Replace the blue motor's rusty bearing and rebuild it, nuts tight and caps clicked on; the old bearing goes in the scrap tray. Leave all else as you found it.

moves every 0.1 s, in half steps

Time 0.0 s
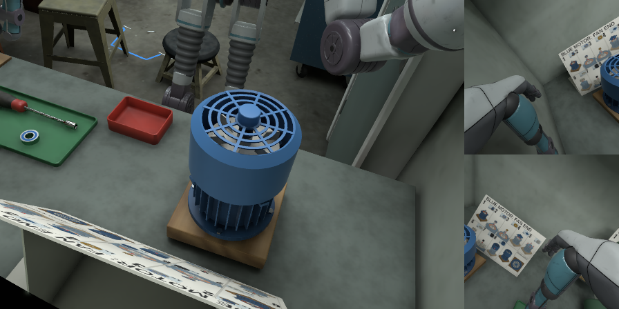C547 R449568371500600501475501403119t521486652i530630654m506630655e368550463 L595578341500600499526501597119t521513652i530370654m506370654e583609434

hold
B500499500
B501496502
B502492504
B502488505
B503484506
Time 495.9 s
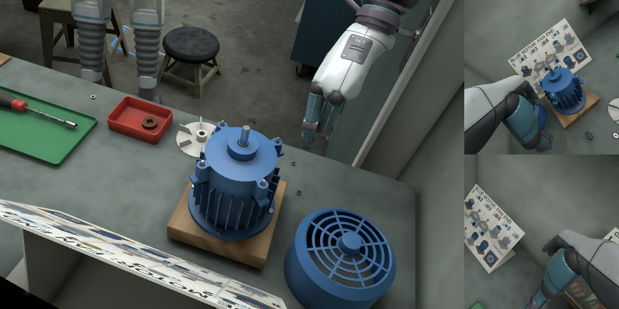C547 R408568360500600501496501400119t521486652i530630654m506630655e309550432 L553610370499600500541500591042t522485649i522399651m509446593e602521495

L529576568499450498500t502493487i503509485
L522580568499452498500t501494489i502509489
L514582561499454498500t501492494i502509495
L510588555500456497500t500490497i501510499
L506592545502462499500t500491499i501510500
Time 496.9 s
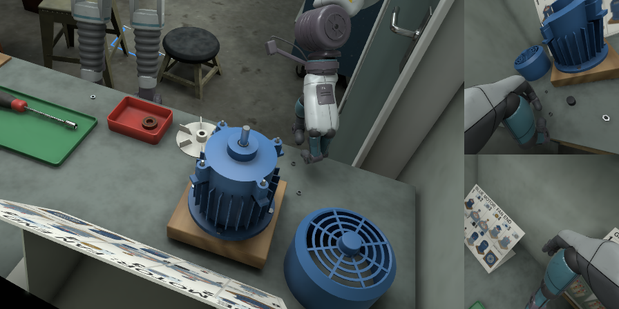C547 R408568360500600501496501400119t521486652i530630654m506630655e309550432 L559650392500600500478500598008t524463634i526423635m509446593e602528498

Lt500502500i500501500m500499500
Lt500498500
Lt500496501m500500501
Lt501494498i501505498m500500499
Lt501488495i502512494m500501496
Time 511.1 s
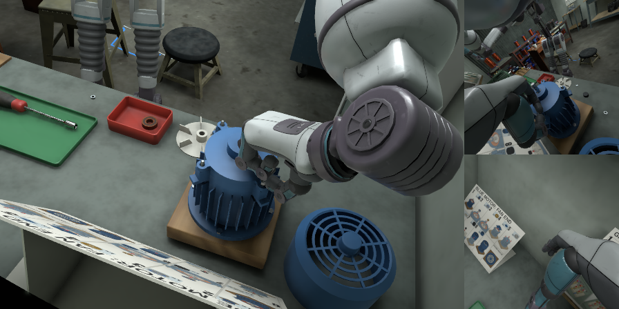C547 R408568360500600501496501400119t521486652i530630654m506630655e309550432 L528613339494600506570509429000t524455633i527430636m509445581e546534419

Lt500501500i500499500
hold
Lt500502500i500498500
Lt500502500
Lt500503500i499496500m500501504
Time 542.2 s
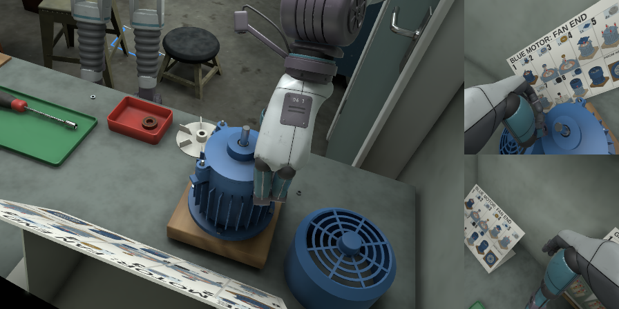C547 R408568360500600501496501400119t521486652i530630654m506630655e309550432 L529613339501600507516493599000t525454633i528429636m508445586e587528458

L498500501500520500500
L498500501498538501500m500500496
L500500500497552502500
L500500500495558504500m500500496
L500500500495560504500
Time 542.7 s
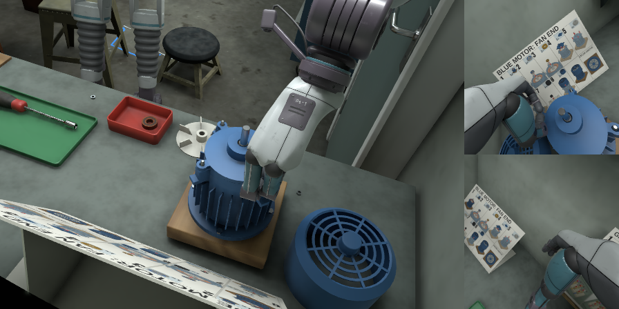C547 R408568360500600501496501400119t521486652i530630654m506630655e309550432 L529613339503600504550495586000t524454633i528429636m508445580e587529458

L500500500496560505500
L500500500498560504500
L500500500498560504500
L502500499497566507500
L502500499497574507500
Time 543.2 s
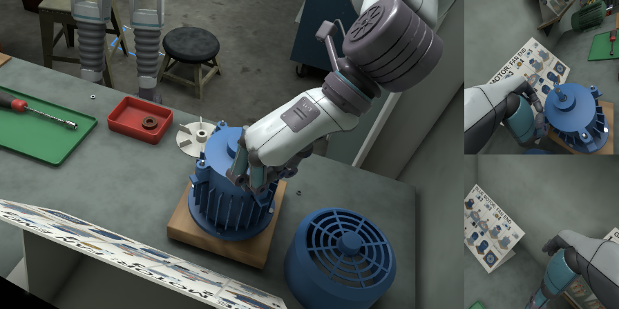C547 R408568360500600501496501400119t521486652i530630654m506630655e309550432 L528613338500600500590500544000t524454633i528429636m508445579e582537452

L502500499499580506500
L500500497502592506500e421520411
L500500497502604506500
L500500497504602505500e384504394
L499500498504588502500
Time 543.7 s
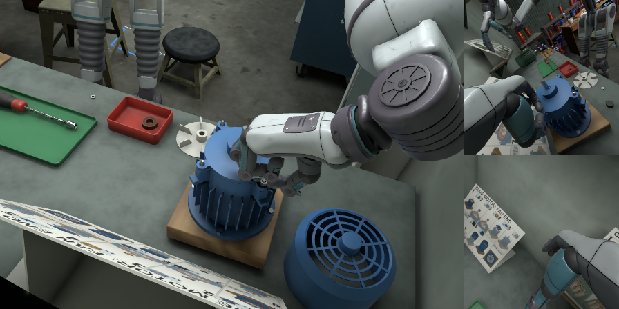C547 R408568360500600501496501400119t521486652i530630654m506630655e309550432 L528613338492600501591508460000t524453633i528429636m508445579e560542430

L499500498504568499500
L500500500503548498500
L500498500502526496500
L502498499502510496500
hold
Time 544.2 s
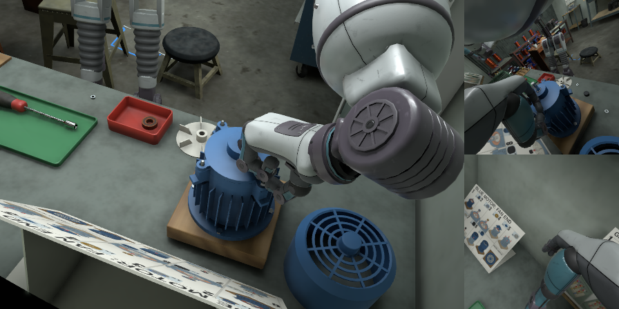C547 R408568360500600501496501400119t521486652i530630654m506630655e309550432 L528613338493600506569509429000t524453633i528429636m508445579e546542420

hold
Lt501494498i501508496m500499500
Lt500498499i500503498
L502500499t500501500i500499500m500501500
Lm500501500
Lt500502500i500499500
Lt500502500i500499500
Lt500503500i500497500
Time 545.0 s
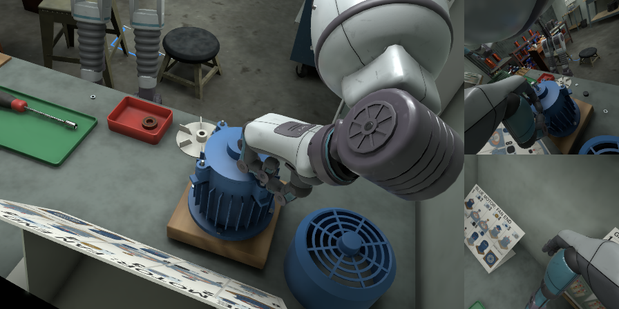C547 R408568360500600501496501400119t521486652i530630654m506630655e309550432 L528613338494600506570509429000t524455633i527427636m508445579e545542420

Lt500502500
Lm500500503
Lt500501500i499500499m500500507
Lm500500507
L500500500500494500500m500500508
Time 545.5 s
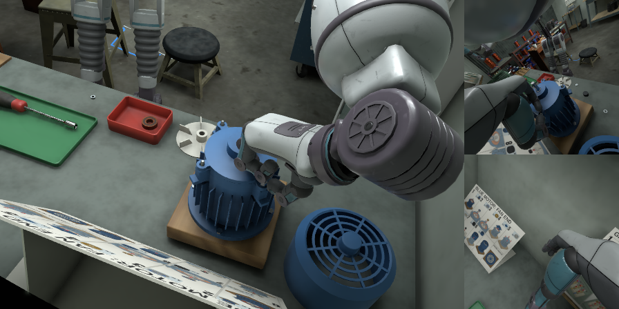C547 R408568360500600501496501400119t521486652i530630654m506630655e309550432 L528613338494600506570509429001t524457633i527425635m508446586e545542420

L500500500499486498500m500500506
L501496502499456498500m500501504e560494538
L501492502498422497500m500500503
L505492504496398495500m500500502
L505494504496390495500m500499502e622490614
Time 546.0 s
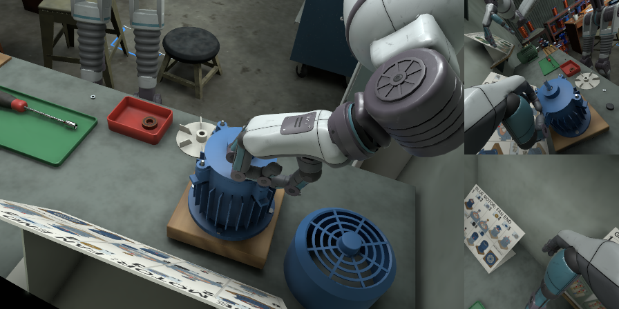C547 R408568360500600501496501400119t521486652i530630654m506630655e309550432 L529612338498600502599503484001t524457633i527425635m508446592e564541433

L502496503498396497500
L500498503498406497500
L497502502498414497500e563476578
L498500501498424497500
L498498501499434498500
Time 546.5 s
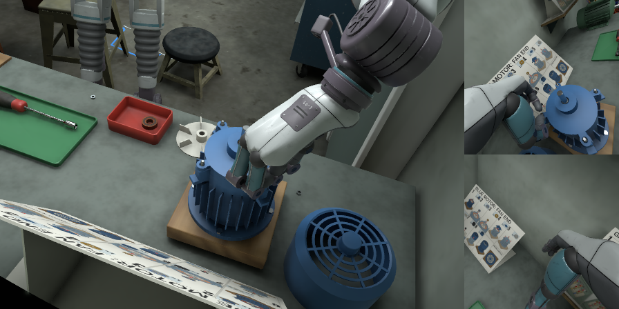C547 R408568360500600501496501400119t521486652i530630654m506630655e309550432 L529612338502600502580497560001t524457633i527425635m508446593e583535454

L500500503500438497500
L501500502500440497500
L500500500500440497500e512474513
L498504501502440496500
L497504500503444498500e502506506
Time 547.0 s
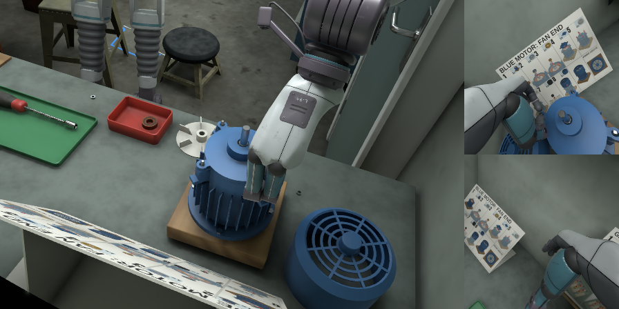C547 R408568360500600501496501400119t521486652i530630654m506630655e309551432 L529612339502600506535494593001t524457633i527425635m508446593e587529459

L500504500502452499500
L503506500500466497500
L500506500500484497500
L499502498499494498500
hold
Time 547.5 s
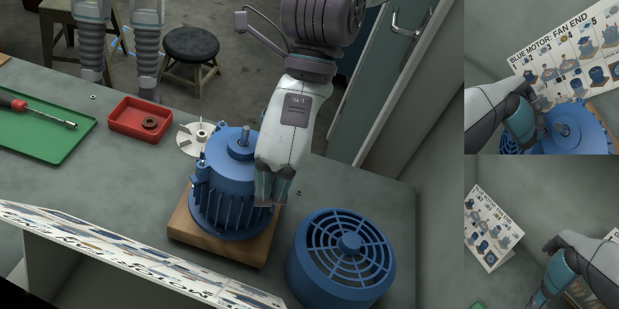C547 R408568360500600501496501400119t521486652i530630654m506630655e309550432 L529613339501600507515493599001t524457633i527425635m508446593e587531459

hold
Lt500498500i500503500
Lt500496500i500505500
hold
Lt500496500i501505500
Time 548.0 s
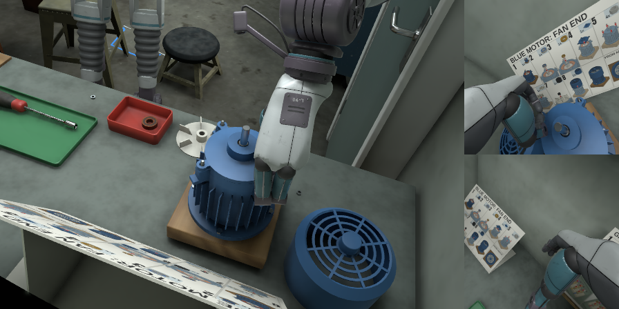C547 R408568360500600501496501400119t521486652i530630654m506630655e309550432 L529613339501600507515493599000t524454633i527429636m508446593e587531459

Lt500497500i500500499
Lt501500499i501503498
Lt501497497i501506496m500500497
Lt501494496i501509495m500501496
hold
Li502509496m500500496
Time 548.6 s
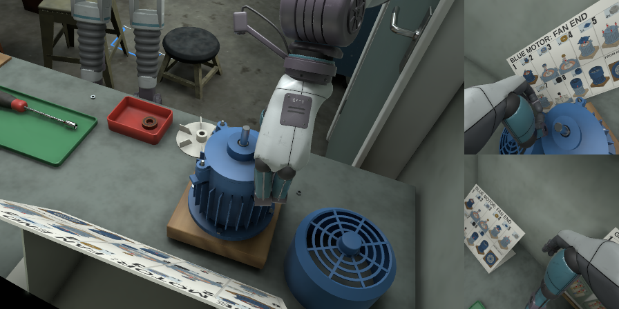C547 R408568360500600501496501400119t521486652i530630654m506630655e309550432 L529613339501600507515493599000t524454632i527429635m509446589e587531459

L500498503500504500500m500500496
L498498501500510500500m500500496
L498500501498520501500m500500496
L498500501498540501500
L498500501497554502500m500500496
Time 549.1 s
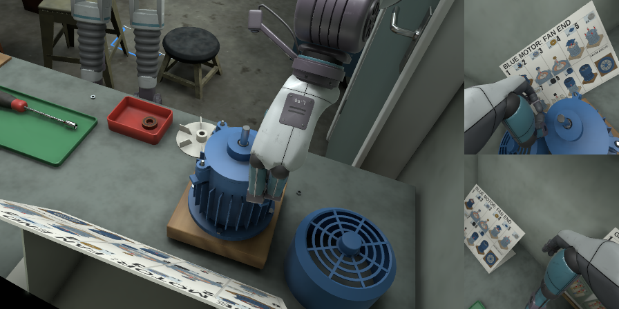C547 R408568360500600501496501400119t521486652i530630654m506630655e309550432 L529613339503600505536494593000t524454632i528429636m509446583e587532459

L498500501497560502500
L498500501498560504500m500499497
L498500501496560505500
L500500500496560505500
L500500500496562505500
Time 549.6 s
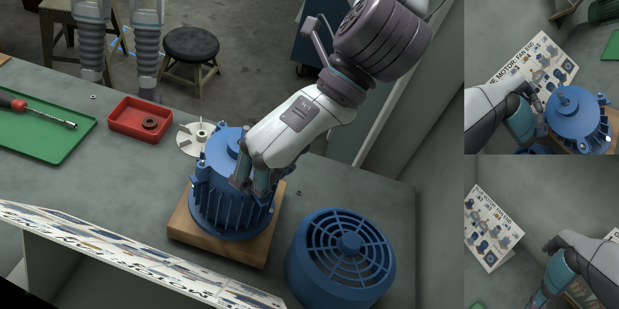C547 R408568360500600501496501400119t521486652i530630654m506630655e309550432 L529613338501600501581499559000t524454632i528429636m509445579e584536456

L500500500499570506500
L500500500499578506500
L502502499499586506500e439520426
L502502499500598507500
L502502499502606506500
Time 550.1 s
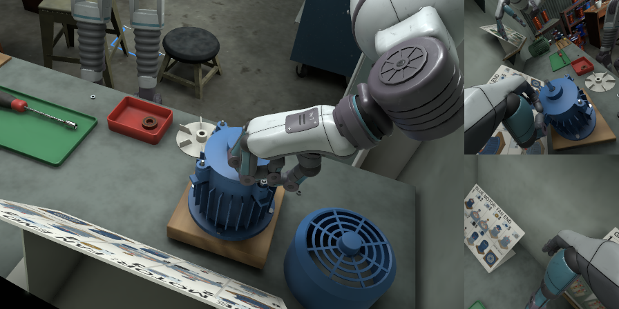C547 R408568360500600501496501400119t521486652i530630654m506630655e309550432 L528613338494600500598506481000t523454632i528429636m509445579e570543440

L500502497504598505500e386498397
L500500497504582499500
L500500497503562498500
L502500499503542498500
L502500499502520496500
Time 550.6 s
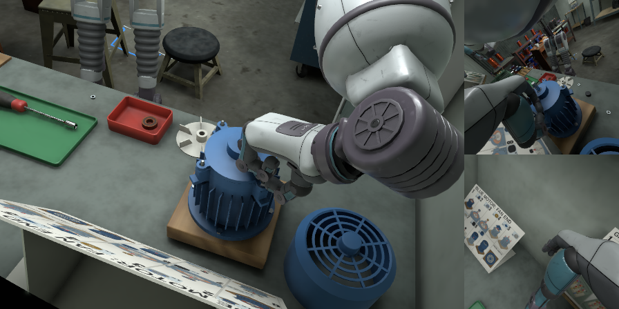C547 R408568360500600501496501400119t521486652i530630654m506630655e309550432 L528613338492600506570510429000t524454632i528429636m509445579e547543421

L502500499501506494500
Lt502494498i501508495m500499499
Lt502495498i501507496
Lt501497499i500504497
Lt500499499i500501499m500501500
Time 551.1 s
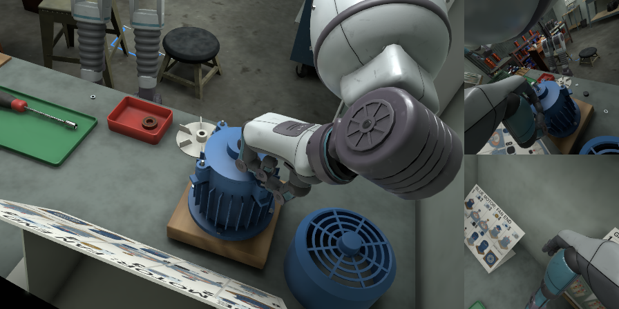C547 R408568360500600501496501400119t521486652i530630654m506630655e309550432 L528613338494600506569508429000t524454632i527429636m509444579e546543420

Lt500501500i500499500m500501501
hold
Lt500502500
Lt500502500i500499500
Lt500503500i500497500
Lt500501500
Lm500501504
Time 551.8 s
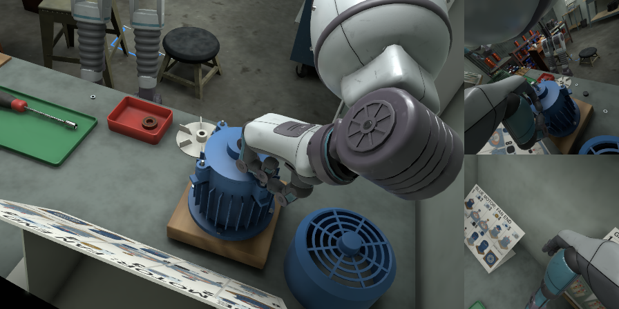C547 R408568360500600501496501400119t521486652i530630654m506630655e309551432 L528613338494600506570508429001t524457632i527426636m509445580e546543420

Lt500500501m500500507
L500500500500498500500m500500507
L500500500500492500500i499500499m500500505
L501500502500480500500
L501496502499446498500t500501500m500500503e567498548
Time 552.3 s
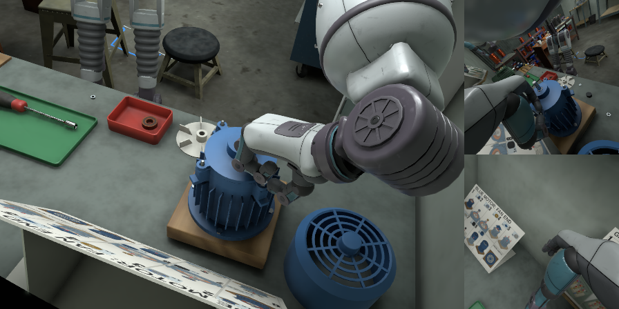C547 R408568360500600501496501400119t521486652i530630654m506630655e309551432 L528613338494600505578508438001t524457633i527425635m509446588e548543421

L503492500496414495500m500500503
L506490501496394495500
L504496505496390495500m500500503e619494614
L501496504496398495500
L497496502498408497500e578472587
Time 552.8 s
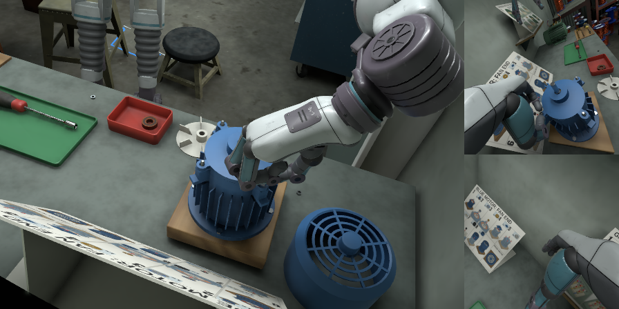C547 R408568360500600500496500400119t521486652i530630654m506630655e309550432 L529612338500600501597499526002t524458633i527425635m509446592e576541445

L496498501498416497500
L498498501499428498500e543468553
L498498501499436498500
L501500502500438497500
L498500501500440497500
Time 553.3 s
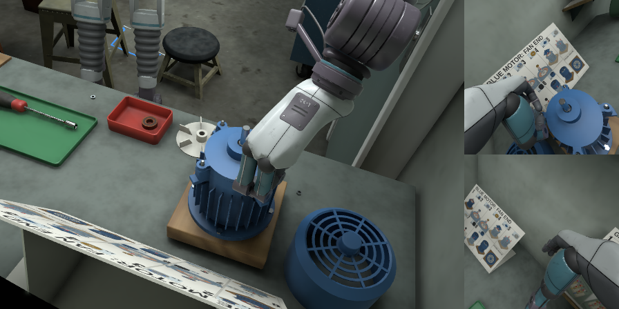C547 R408568360500600501496501400119t521486652i530630654m506630655e309551432 L529612339502600504561495579002t524458633i527425635m509446592e586533457

L498500501500440497500
L498504501500440497500
L497504500502446499500e502512506
L498506501502456499500
L500504500500472497500
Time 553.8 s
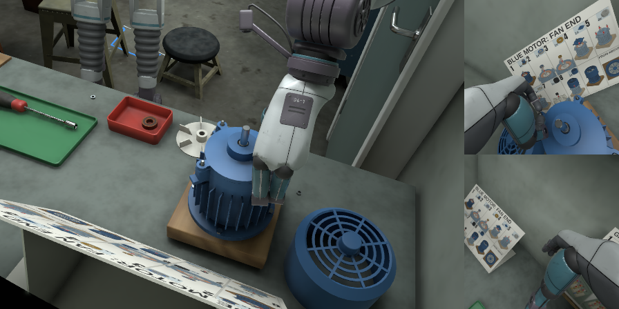C547 R408568360500600501496501400119t521486652i530630654m506630655e309551432 L529613339501600507518493598002t524458633i527425635m509446592e587533460

L500500497499488498500
hold
hold
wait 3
L500498503t500498500i500502500
Lt500495500i500505500
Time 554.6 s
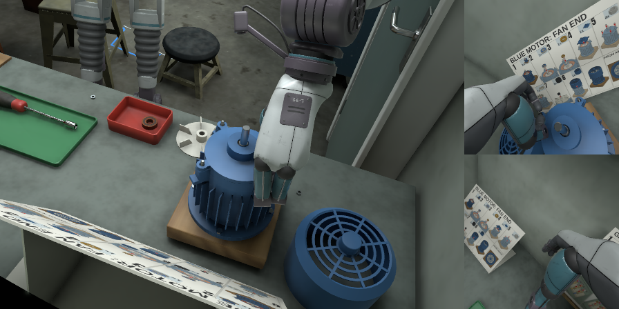C547 R408568360500600501496501400119t521486652i530630654m506630655e309551432 L529613339501600507515493599001t524458633i527426635m509446592e587533460

hold
Lt500496500i500502500
L498502501500506500500t500497500i500500499
L498502501500516500500t500501500i500501499
L500500500498536501500t501499498i501505498m500500499
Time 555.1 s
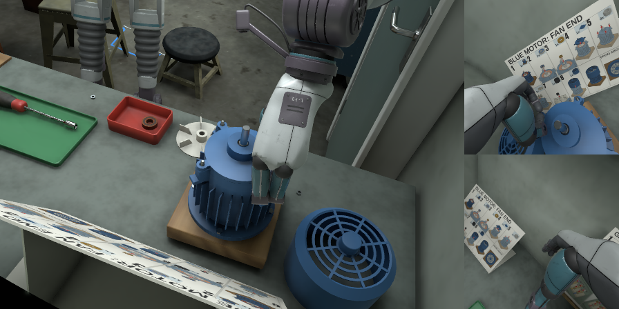C547 R408568360500600501496501400119t521486652i530630654m506630655e309551432 L528613339501600507521493598000t524453633i527428636m509446592e587533460

L502500499497552502500t501496497i501507497m500501496e500496500
L502500499497560502500t501496498
L502500499497562502500t500495498m500500496
L502500499496562505500t500494497i501507496m500500496e488510484
L502500499496562505500t501493497i502508496m500500496
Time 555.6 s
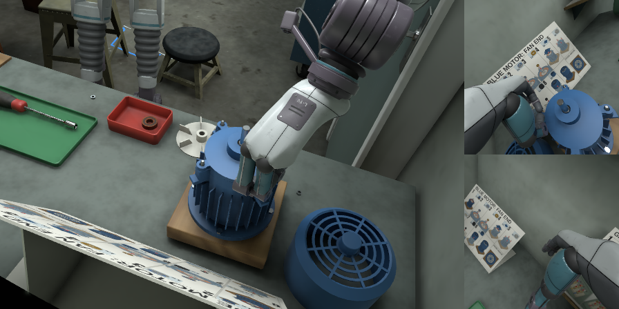C547 R408568360500600501496501400119t521486652i530630654m506630655e309550432 L528613339502600502568497573000t524454633i527429636m509446587e586534458

L502500499496562505500m500500496
L502502499499568506500t501492496m500500496
L502502499500576507500i501509496m500500496e455522441
L500502497500584507500m500500497
L500502497500596507500m500499497
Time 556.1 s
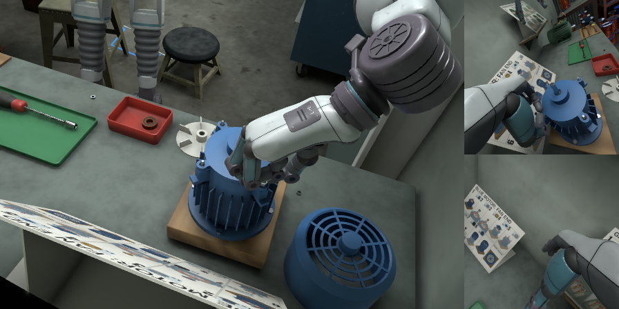C547 R408568360500600501496501400119t521486652i530630654m506630655e309550432 L528613339497600499599503514000t525454633i527429636m509446581e576541446

L500502497502604506500e394512391
L499502496504600505500
L498502497504586502500
L499502498504566499500
L499502498505546496500
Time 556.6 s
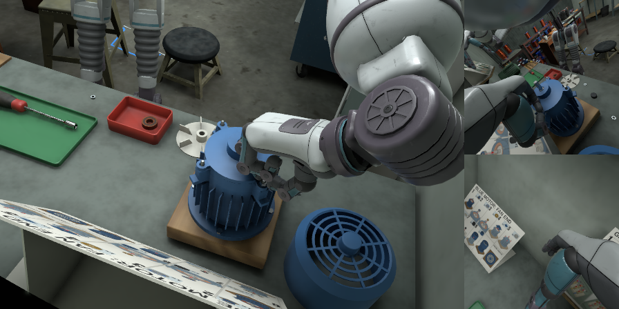C547 R408568360500600501496501400119t521486652i530630654m506630655e309550432 L528613338492600504577508437000t525454633i527429636m509445579e551543423

L499500498503526498500
hold
hold
Lt500494497i502508495m500499500
L500502500t500498499i501503498
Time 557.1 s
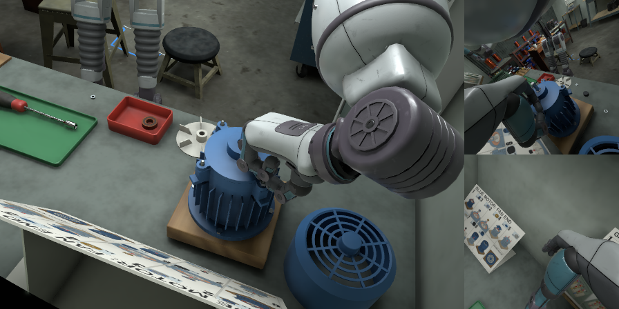C547 R408568360500600501496501400119t521486652i530630654m506630655e309550432 L528613338493600506569509429000t525453633i527429637m509445579e546542420

Lt500501500i500499500m500501500
Lm500501500
Lt500502500i499498500
hold
L500500500t500503500i499497500
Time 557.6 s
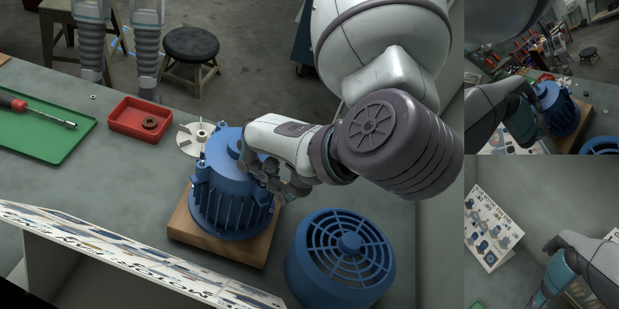C547 R408568360500600501496501400119t521486652i530630654m506630655e309550432 L528613338494600506570509429000t525455633i527427636m509445579e546542420

Lm500500506
Li500499499m500501508
Lt499501500m500501509
Lm500500506
L500500500500494500500m500499505
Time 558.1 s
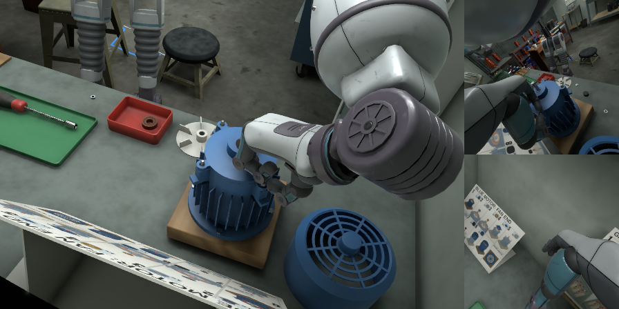C547 R408568360500600501496501400119t521486652i530630654m506630655e309550432 L528613338494600506570509429001t524457633i527425635m509446589e546542420

L500498500499484498500m500500503e523494511
L503496500498452497500m500500503
L503492500498418497500
L505494504498398497500m500499501e622498602
L504494505496390495500
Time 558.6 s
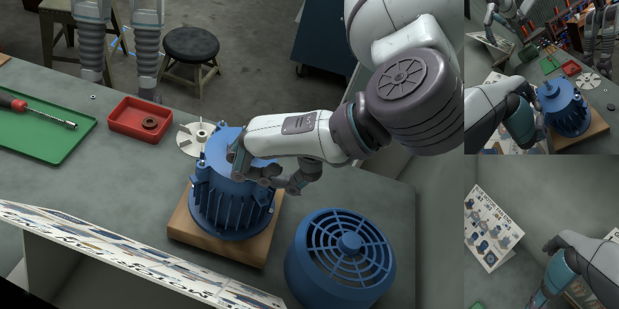C547 R408568360500600501496501400119t521486652i530630654m506630655e309550432 L529612338497600502599503485001t524458633i527425635m509446593e564542433

L501496504496396495500e604482607
L500496503498406497500
L497496500498414497500
L497498500499426498500
L498498501499434498500e532472541
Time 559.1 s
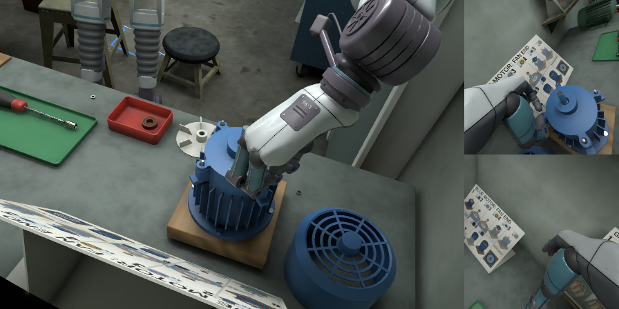C547 R408568360500600501496501400119t521486652i530630654m506630655e309550432 L528612339502600502579497561002t524458633i527425635m509446593e583536454

L501500502500438497500
L500498503500440497500
L498502501500440497500
L498504501500440497500
L498504501502444499500e502506506
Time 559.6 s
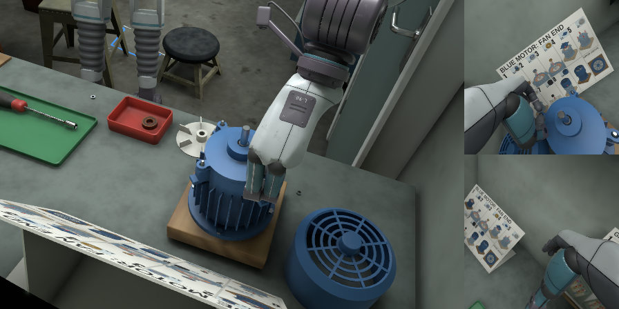C547 R408568360500600501496501400119t521486652i530630654m506630655e309551432 L528612339501600506534494594002t524458633i527425635m509446593e587531459

L500504500502454499500
L502504499500468497500
L500504500500484497500
hold
hold
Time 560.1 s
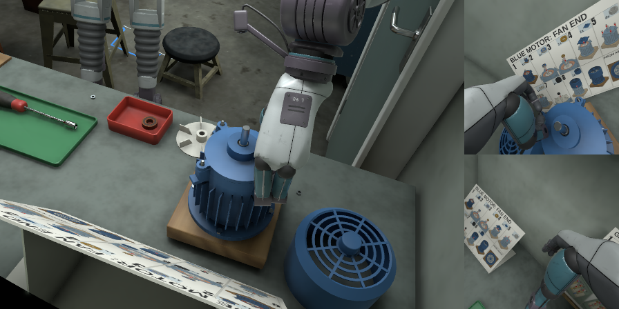C547 R408568360500600501496501400119t521486652i530630654m506630655e309550432 L529613339501600507515493599002t524458633i527425635m509446593e587532459

hold
Lt500497500i500503500
Lt500495500i501505500
Li501505500
Lt500497500i500500499
Lt500497500i500500499
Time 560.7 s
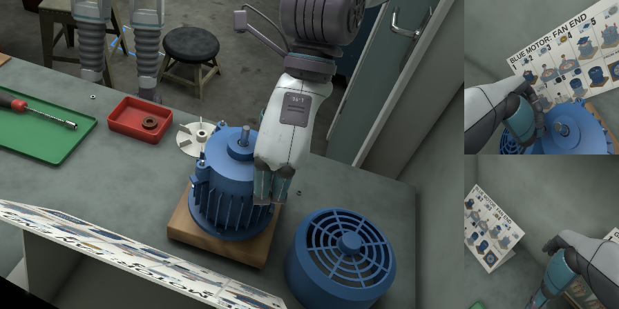C547 R408568360500600501496501400119t521486652i530630654m506630655e309550432 L529613339501600507515493599000t524453633i527428636m509446593e587532459

Lt500500499i500503499
Lt501498498i501507498m500500497
Lt501495497i502510496m500501496
Lt501494497i502510495
Lt501493497m500500496
L500502503500504500500m500500496
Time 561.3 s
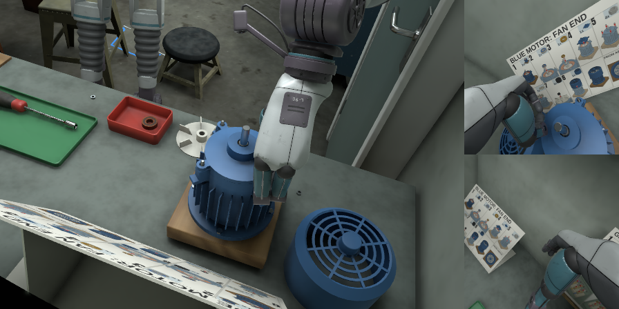C547 R408568360500600501496501400119t521486652i530630654m506630655e309550432 L529613339501600507515493599000t524453633i527428636m509446588e587532459

L500502503500510500500m500500496
L500502503498522501500m500500496e502494503
L500502500498540501500
L500502500497554502500m500500496
L500502500497560502500
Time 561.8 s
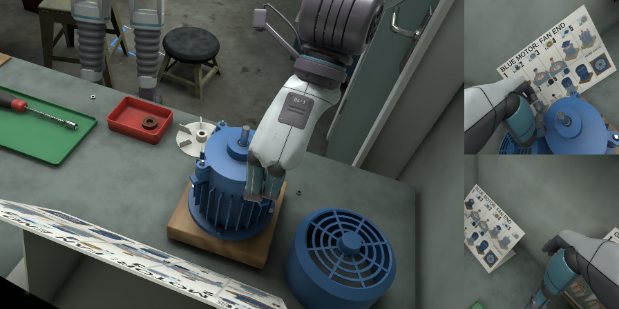C547 R408568360500600501496501400119t521486652i530630654m506630655e309550432 L529613339502600505542495590000t524453633i527428636m509446582e587532459

L500502500498560504500m500499497e492508489
L500502500496560505500e489506481
L500502500496562505500
L502502499498564504500
L502502499499570506500
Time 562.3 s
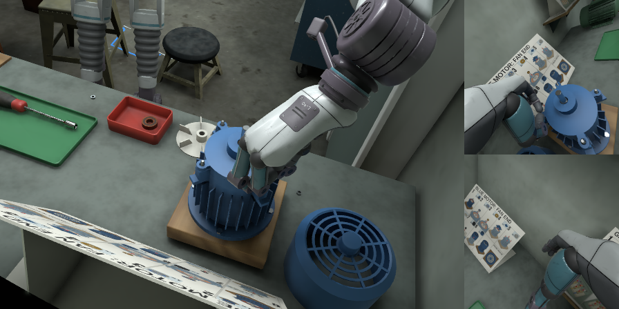C547 R408568360500600501496501400119t521486652i530630654m506630655e309550432 L529613339501600500585499553000t524453633i527429636m509445579e583536454

L502502499499576508500e455522444
L502502499500584507500
L500502497500598507500
L499502498502606506500e392512391
L499502498504598505500
